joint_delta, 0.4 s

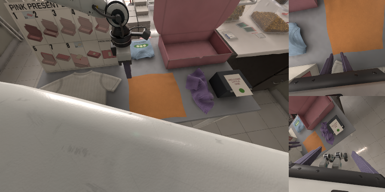R joints 12 92 28 116 -61 106 -122, 327 -363 1093, 19 27 -94, -34 -88 -32, 128. L joints 116 36 -127 107 -74 65 -7, 443 180 862, 0 0 -100, -92 -39 0, 30. Torso joints 314. Base. Head 15 62. Camera 132 17 1264, 45 12 -88, 26 -97 0

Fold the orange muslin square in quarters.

R683343352470429509610500 L501500501500501501500500 T499 B500500500
